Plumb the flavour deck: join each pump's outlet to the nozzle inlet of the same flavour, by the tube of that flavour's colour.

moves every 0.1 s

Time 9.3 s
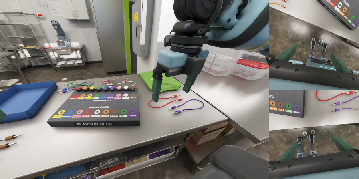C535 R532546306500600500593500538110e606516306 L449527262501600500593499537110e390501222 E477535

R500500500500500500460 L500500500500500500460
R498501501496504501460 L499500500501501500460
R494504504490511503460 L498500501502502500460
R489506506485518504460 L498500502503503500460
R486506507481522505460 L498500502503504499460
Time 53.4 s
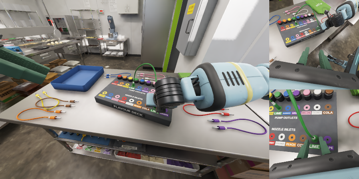C537 R531585329507582556599500487032e602527287 L454528297562572532546499411032e365533249 E500537

R497463479
R497458477e501474490
R497455475500499500500e502471487
R500454475501495501500
R506455476501488501500
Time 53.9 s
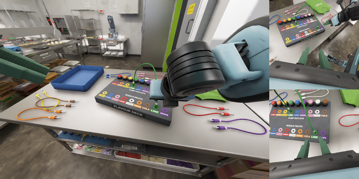C537 R530561316503582557600501493032e605515281 L454527297562572532546499411032e366533249 E500537

R514459478502479501500
R520463481504471502500
R522467483504467503500
R523469484504466503500e551523456
R523471484505466502500
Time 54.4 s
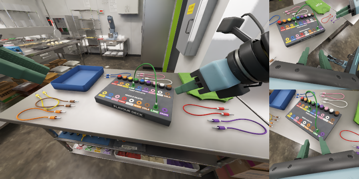C537 R541542305467577555588503548032e630520261 L454527297562572532546499411032e365533249 E500537

R523471483505467502500
R521473484504470502500
R519477486503473502500
R515481489503477502500
R512485491503482501500
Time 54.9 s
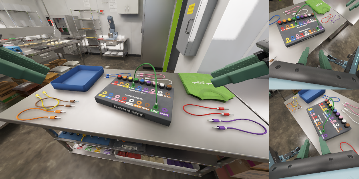C537 R551530298442572539557502582032e642531246 L454527297562572532546499411032e365533249 E500537

R508491494502488500500
R503496497
hold
hold
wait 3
R500501501
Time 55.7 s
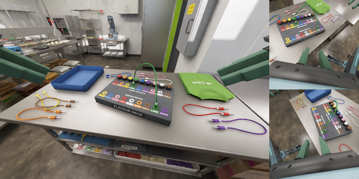C537 R553527296438571534548500588032e642532245 L454527297562572532546499411032e365533249 E500537

hold
hold
hold
B501500502
B504501509
B509503520
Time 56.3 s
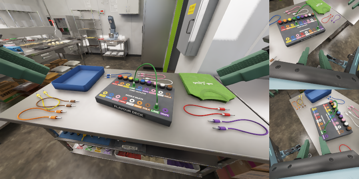C537 R553527297438571534548500588032e642532246 L454527297562572532546500411032e365533250 E500537

B514504531
L499501502 B519505540
B523507549
B527508556
B530509564
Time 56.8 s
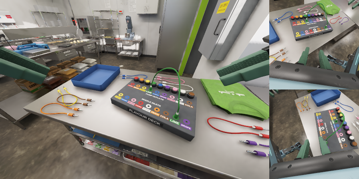C537 R553527297438571534548500588032e642532245 L454527297562572532546500411032e365533250 E500537

B532510569
B534511574
B535512577
B536512580
B537512579
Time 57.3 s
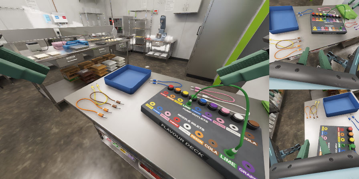C537 R553527297438571533548500588032e642532245 L454527297562572532546499411032e365533249 E500537

B537512579
B535512576
B533511573
B531510568
B528509562
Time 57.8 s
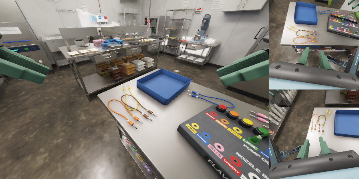C537 R553527297438571533548500588032e642532245 L454527297562572532546499411032e366533249 E500537

B525508554
B521506546
B517505537
B513504527
B508502516
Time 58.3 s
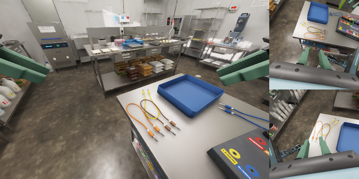C537 R553527296438571533548500588032e642532245 L454527297562572532546499411032e365533249 E500537

R500500499 B503500507
hold
hold
hold
hold
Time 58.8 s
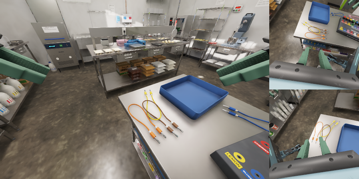C537 R553527296438571534548500588032e642532245 L454527297562572532546499411032e365533250 E500537

hold
hold
hold
R501500501500501499504
R506502504497508497500
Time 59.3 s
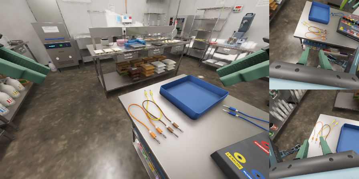C537 R553527297439571534548500588036e642532245 L454527297562572532546499411032e365533250 E500537

R512505506494516494500
R518507508492523491500
R521507510491527490500
R523508510489530490500
R523508510488531491500e489482510
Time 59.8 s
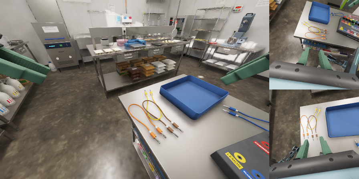C537 R564532302471586541584502554036e639526249 L454527297562572532546499411032e365533250 E500537

R523508509486531492500
R523508507485531494500
R522508507485532495500
R521508507485532497500
R520507506485531499500e492493508
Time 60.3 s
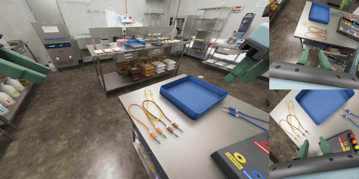C537 R574535305498597526600502503036e634520255 L454527297562572532546499411032e365533249 E500537

R520508506484531501500e494495506
R519507505485531503500
R519509506485531505500
R522512507486531507500
R526516507487531508500
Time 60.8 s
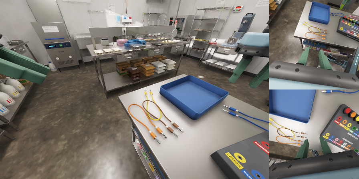C537 R587541309495600495581501441036e633521258 L454527297562572532546499411032e366533249 E500537

R532522508488531509500
R535526509490530511500
R537529510492530512500e515518484
R538530511493530512500
R538529511494530513500
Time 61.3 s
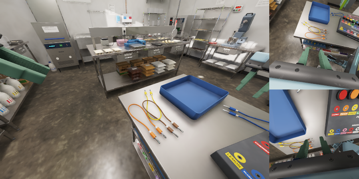C537 R606556315467594488536501407036e639530251 L454527297562572532546499411032e365533250 E500537

R538529512496530514500
R538528514498530514500
R538528515500530514500
R538529515501530515500
R538529515503530515500
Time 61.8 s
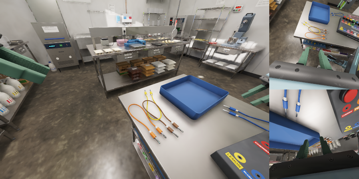C537 R627571323441580513479501402036e645541242 L454527297562572532546499411032e365533249 E500537

R535531515505530514500
R529533513506529512500
R519533510506526511500
R510532507506521509500
R504528504505516507500
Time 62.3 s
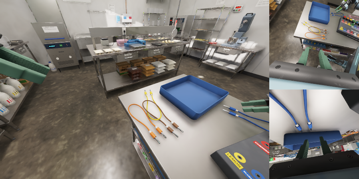C537 R639587329439565547439500421036e649549229 L454527297562572532546499411032e365533250 E500537

R501521502504512505500
R500511501502507502500
hold
R499500500
hold
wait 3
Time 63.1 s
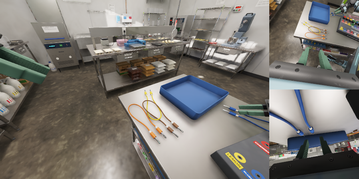C537 R640593329443560555430500428036e649550224 L454527297562572532546499411032e365533249 E500537

R499499500
hold
hold
hold
R500510501502500502500
R499520503503500503500
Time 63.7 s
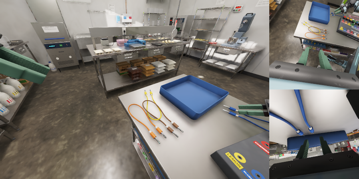C537 R639594329442559556430500428036e649550225 L454527297562572532546499411032e366533250 E500537

R498522504503500503500
R499518504502500502500
R499515501
R500513500
R500507500
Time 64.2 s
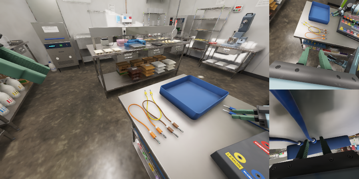C537 R639603331440555558431500428036e649552228 L454527297562572532546499411032e366533250 E500537

hold
hold
R500505500500499500464
hold
R501505501499500499500
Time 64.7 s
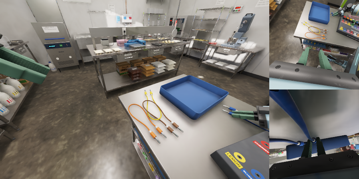C537 R639603331439554558431500427016e649552228 L454527297562572532546499411032e366533250 E500537

hold
hold
hold
R501492501 L501500501500500500514
R500478501499499498500
R498463501499494498500
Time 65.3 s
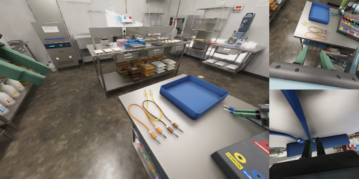C537 R638599331440556557431500427014e649551227 L454527297562572532546499411046e365533249 E500537

R496457499497489496500
R493461498496482494500e496488523 Le501500500
R492468498495477492500
R492471498495474491500
R492475497495474490500
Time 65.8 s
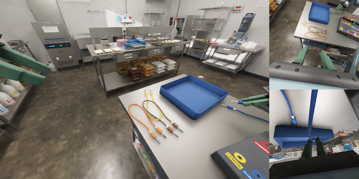C537 R636581330433565534456501410014e646545240 L454527297562572532546499411046e365533250 E500537

R492475497497473490500
R493476497498473490500
R493476498499473489500
R494476499500474489500
R495479499500478491500
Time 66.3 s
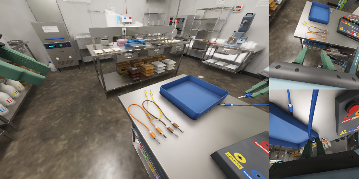C537 R632567328439579499504502400014e636536259 L454527297562572532546499411046e365533249 E500537

R496483499501482493500e485483518
R496486499501484494500e486478513
R496484500502483494500e483472512
R495481500502482494500e479468511
R495478501503481493500e477468510
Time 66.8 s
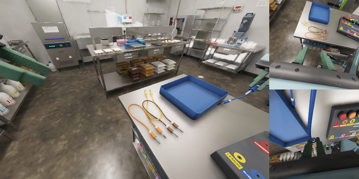C537 R629557328456588481541501409014e627524267 L454528297562572532546499411046e365533249 E500537

R494475501505478492500e476466508
R493472502506475492500e474468506
R491469502507474492500e479472503
R491469503507475492500e483477500
R491469504508474493500e485480499
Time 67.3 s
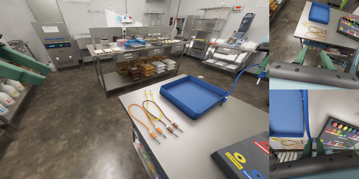C537 R625543328477595478574502433014e615508269 L454527297562572532546499411046e366533249 E500537

R491468505508474495500e484483498
R490468505509474496500
R489468505510475497500
R486469505511474498500e498489491
R481472504510474498500e503494490
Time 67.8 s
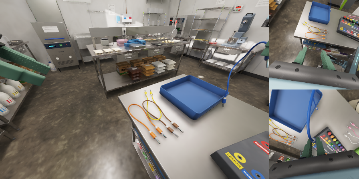C537 R619524331496599490598502480014e610499266 L454527297562572532546499411046e366533250 E500537

R472480500510477499500e512498488
R463485496509479500500e517503486
R456489492509480501500e517505489
R450492490508480502500e513505490
R447495489508480503500
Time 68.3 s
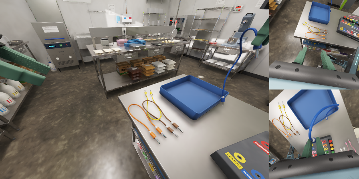C537 R598516328498600506598500521014e617500260 L454527297562572532546499411046e365533250 E500537

R446495489507481504500
R446495489507481504500
R446496489506481504500e498504506
R446496488506481505500e497509513
R448496489506482505500e494507513
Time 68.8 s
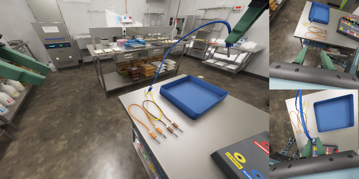C537 R568513322488598517583500555014e617501262 L454527297562572532546499411046e365533250 E500537

R451496490505483505500e492501509
R454495490504484505500e490498508
R458496490504485505500e490502511
R461497491504486505500e490506513
R466497493503488505500
